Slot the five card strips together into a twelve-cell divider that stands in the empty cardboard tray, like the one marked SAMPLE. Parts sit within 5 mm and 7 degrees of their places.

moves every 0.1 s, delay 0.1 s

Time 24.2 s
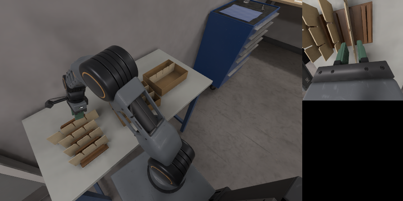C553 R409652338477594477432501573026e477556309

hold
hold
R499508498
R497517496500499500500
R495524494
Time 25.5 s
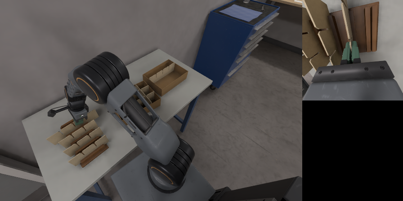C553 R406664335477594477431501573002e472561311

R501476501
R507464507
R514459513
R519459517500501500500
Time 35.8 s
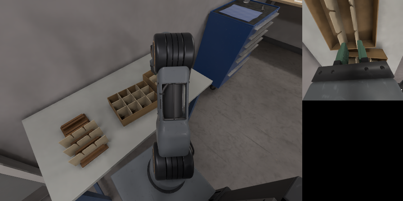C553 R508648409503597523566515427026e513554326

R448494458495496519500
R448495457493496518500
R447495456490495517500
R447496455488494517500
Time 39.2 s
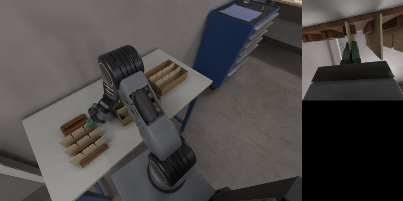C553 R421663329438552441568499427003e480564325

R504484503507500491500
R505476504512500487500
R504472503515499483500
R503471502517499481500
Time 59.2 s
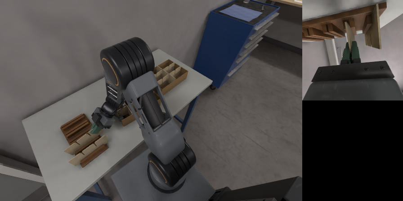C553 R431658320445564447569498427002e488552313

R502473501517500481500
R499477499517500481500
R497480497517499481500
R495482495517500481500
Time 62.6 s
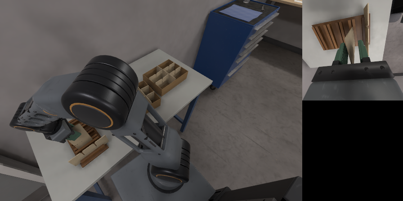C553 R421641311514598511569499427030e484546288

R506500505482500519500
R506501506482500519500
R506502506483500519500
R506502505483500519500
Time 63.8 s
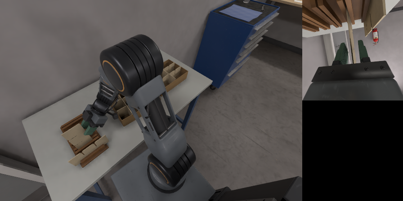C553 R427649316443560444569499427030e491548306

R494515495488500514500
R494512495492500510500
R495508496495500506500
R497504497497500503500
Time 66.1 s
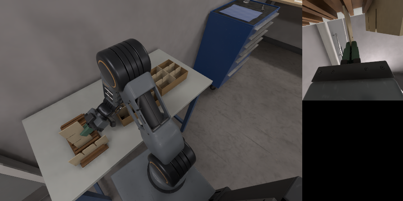C553 R424647313434542438568499427002e487553313

R517463516516499484500
R521473523518497486500
R526482530521493489500
R531491537522490493500
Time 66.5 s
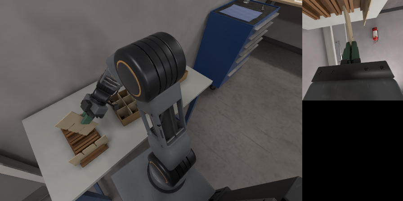C553 R431632321446567449570502428002e501542298

R534497542523488496500
R537501545524488498500
R538501548525488500500
R541501549525488501500
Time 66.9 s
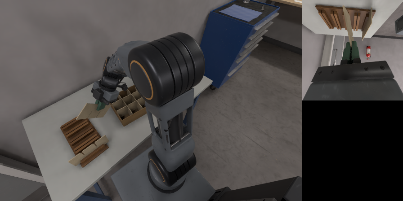C553 R445630338457584468580519443002e507541295

R543501551524488501500
R543502551522489501500
R544502550520489502500
R545502549519488502500
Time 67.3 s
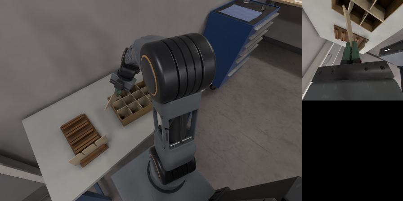C553 R462630359458590490587537467002e510541296

R546503548517488501500
R548504547515488500500
R548504546514488500500
R549505545513488499500
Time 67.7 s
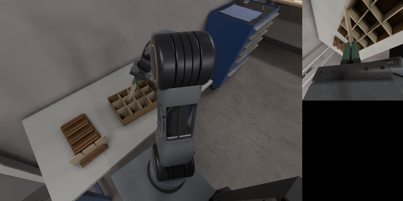C553 R483631381455589506589545495002e515543307

R549505544512487498500
R550506543511486496500
R551507542511485494500
R553508541511484492500
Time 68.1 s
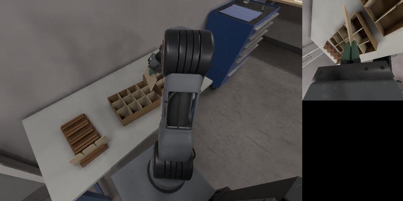C553 R501632398455589512589543516002e519548316

R553509539511484491500
R555510538511483489500
R555510537512482487500
R552510535512483487500
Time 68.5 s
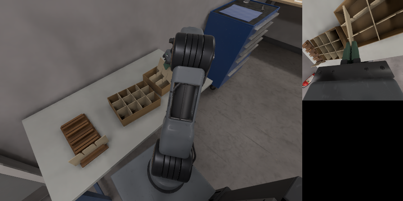C553 R523635414463591516586528543002e526556329

R546509531511485488500
R535507523509488491500
R524506516507491494500
R514504509504495497500
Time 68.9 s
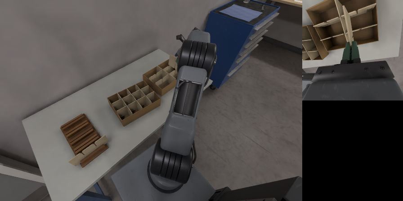C553 R542638428474593524577505564002e534567338

R508503505502497498500
R503501502
hold
hold
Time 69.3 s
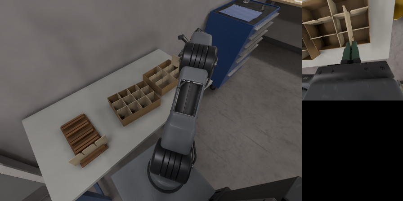C553 R546639430475593526574501567002e535568339

R500501500
hold
hold
hold
R493501508
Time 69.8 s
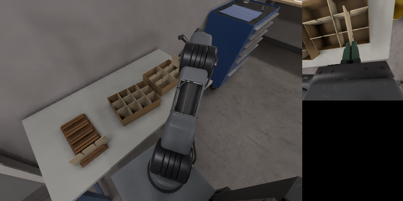C553 R546639430475593526574501567002e535568339

R485503517
R476506526
R473509530501500500500
R477512525
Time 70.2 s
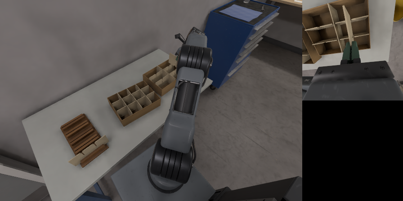C553 R538641438475593526574501567002e531576345

R485513516
R494511507
R498510502
R500508500
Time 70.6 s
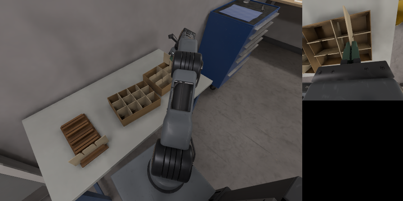C553 R533645444475593526574501567002e530581348

R500508500
R501507500
R501506500
R500503500
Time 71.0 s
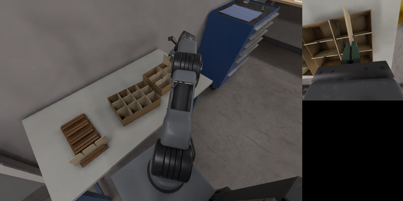C553 R533649444475593527574501567002e530582349

hold
hold
hold
R500506500
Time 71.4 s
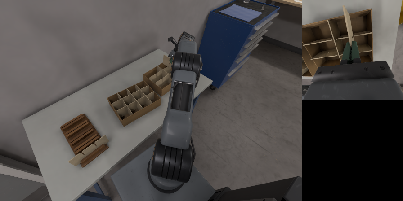C553 R533650444475593527574501567002e530582349

R500512500
R500516500
R501515500
R500515499
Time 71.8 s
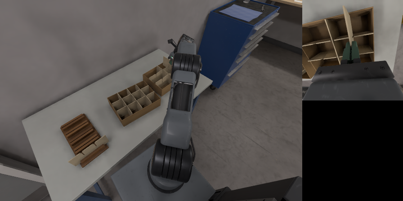C553 R533654444475593527574501567002e530584350

R500516500
R500519500
R500520500
R500516500
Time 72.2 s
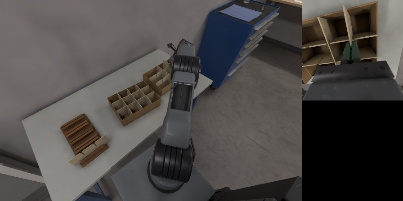C553 R533662444475593527574501567002e531588351

R500509500
R500504500
hold
hold
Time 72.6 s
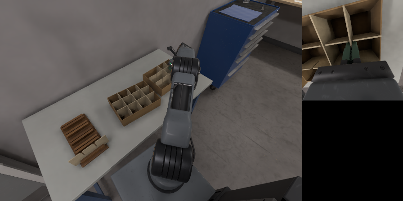C553 R533665444475593527574501567002e531589352

R500500500500500500500
hold
hold
hold
R500500500500500500515
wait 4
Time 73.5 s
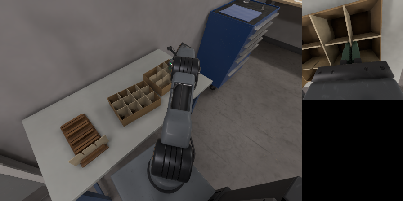C553 R533665444475593527574501567009e531588352

hold
hold
hold
R500490500500500500509
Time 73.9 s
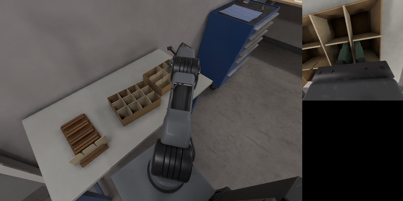C553 R533665444475593527574501567017e531588352

R500480499499500500500
R499472498
R496471495498501502500
R488476485496505505500
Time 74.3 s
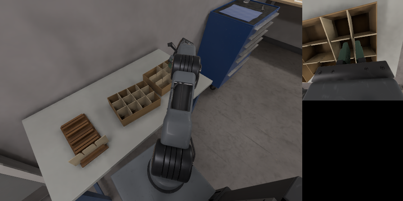C553 R532655443474593526574502567024e530583350

R479482473492510509500
R470487463489514513500
R465491458488516515500
R462493453488517516500
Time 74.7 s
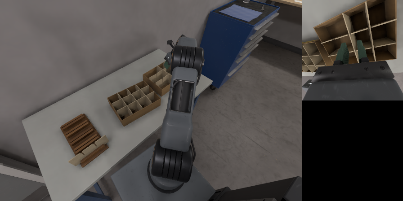C553 R521649429463591519583523550026e527570341

R460493450488517516500
R460493449488516514500
R460494448487515511500
R460495447487514508500
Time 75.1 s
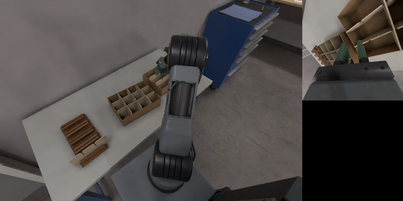C553 R507646410451586515586544527026e524559332

R461497447487514506500
R462498447486512504500
R462498446485511502500
R462498445484510500500
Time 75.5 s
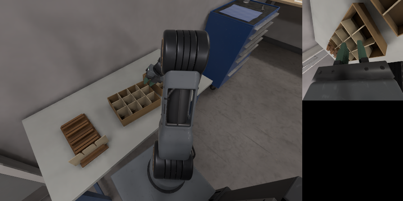C553 R492645388448585509585552501026e518549319

R463499444482510499500
R464500444479509498500
R464500444477508498500
R466500446476508498500
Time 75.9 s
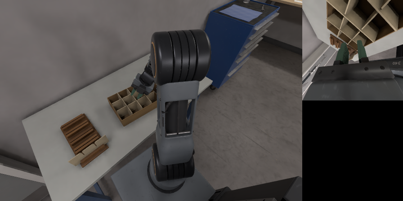C553 R475644361451587490585545472026e512543304

R468500449474508498500
R471500452473507499500
R473500455474507500500
R475500458474508500500
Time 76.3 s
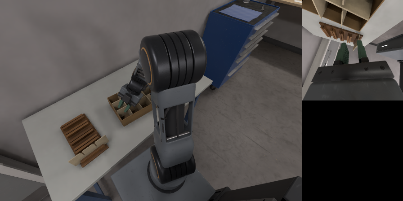C553 R464644343451581468582530452026e509542302

R475500461474509501500
R476502463475509503500
R477506466477509503500
R479516470480508503500
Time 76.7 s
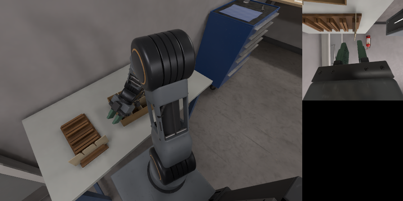C553 R454644326445565448575510434026e505544305

R482524476485506503500
R488525484491504502500
R493521492
R496514497499501501500
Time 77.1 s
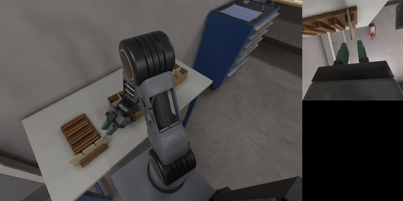C553 R448653317439554441569499428026e498549313

R498509499
R499504499
hold
hold
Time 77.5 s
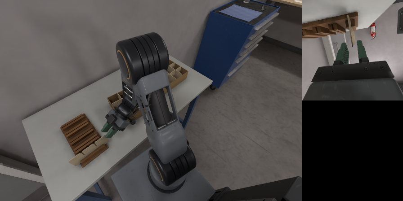C553 R447656316439553441569499427026e495551317

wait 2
R495504495
R489509490
R484513486
R484513485500501500474
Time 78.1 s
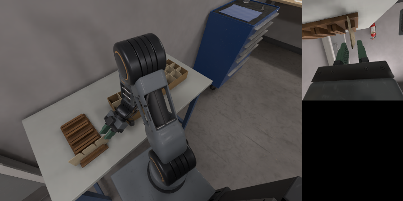C553 R445658314439553441569499427026e493552317

R487510488
R492507493500500500500
R496503497
hold
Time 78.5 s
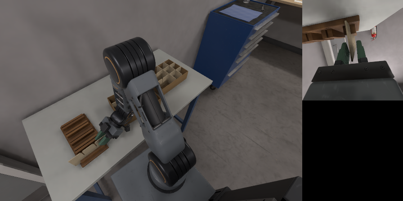C553 R439663309438553442568499427014e487555318

hold
R501500500
hold
hold
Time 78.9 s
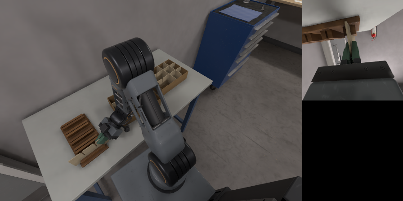C553 R439663309438553442568499427003e487555318

R501493502503500496500
R503485503507500492500
R505476503512500487500
R505471503515500483500
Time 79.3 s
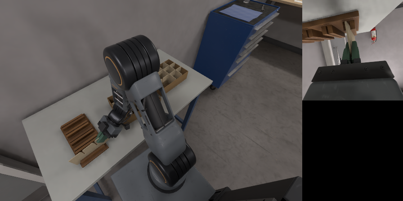C553 R440659310443562446568499427002e490551313

R503471502516500482500
R501474501517500481500
R499477499517499481500
R497479497517500481500
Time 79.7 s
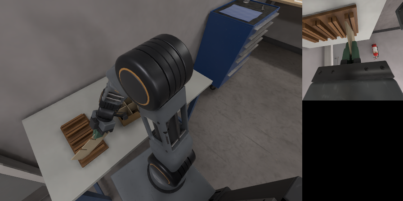C553 R441647311463586464569499427002e502541294

R495482496517500481500
R494485495516500481500
R492488493516500481500
R491490491517500480500
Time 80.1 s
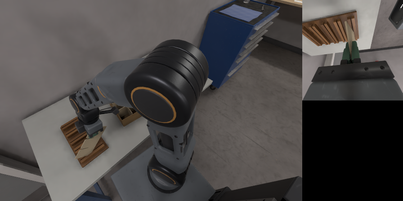C553 R439640309488599487569499427002e507540285

R490494490517500480500
R489497490517500480500
R487501488517500481500
R486503487517500481500
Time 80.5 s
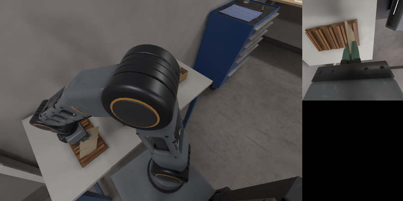C553 R434638305516598514569499427002e498541284

R486507487515500483500
R487509488512500486500
R491508491508500491500
R495505494504500495500
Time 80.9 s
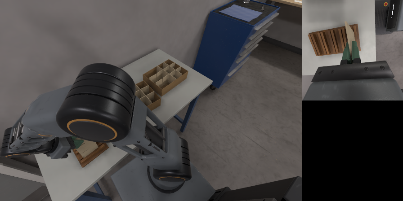C553 R429640299537587534569500427002e482547281

R498502498
hold
hold
hold
R500500500500500500520
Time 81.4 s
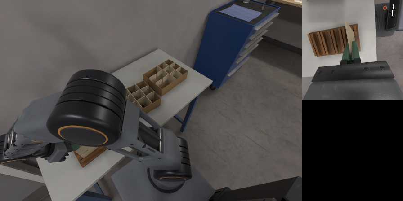C553 R428641298539585536569499427002e478549280

hold
hold
hold
hold
hold
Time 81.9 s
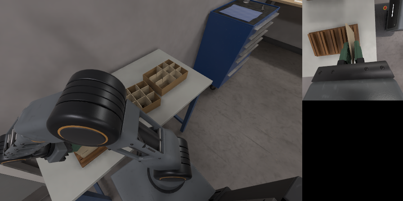C553 R427641298539585536569499427017e478549280

hold
hold
R501500500498500502508
R503500502495500505500
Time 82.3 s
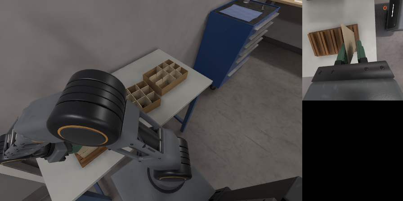C553 R427641298539585536569499427022e478549280

R505500504490500510500
R505499505486500516500
R506499506484500519500
R507500506482500520500
